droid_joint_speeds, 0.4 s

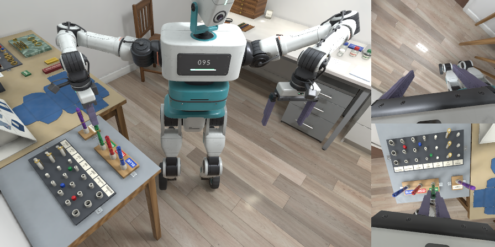R joints 67 107 -54 129 -76 96 -95, 264 -433 191, 0 0 -100, -86 -50 0, 15. L joints -17 119 34 126 121 -84 48, 327 295 242, 0 0 -100, 0 -100 0, 128. Torso joints 346. Base. Camera 919 -120 831, -70 6 -71, 4 100 4

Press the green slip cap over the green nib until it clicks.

[-0.03, 0.02, -0.05, 0.02, -0.04, -0.07, -0.01, 1.00, 0.00, 0.00, 0.00, 0.00, 0.00, 0.00, 0.00, 0.00, 0.000, 0.000, 0.000, 0.000]
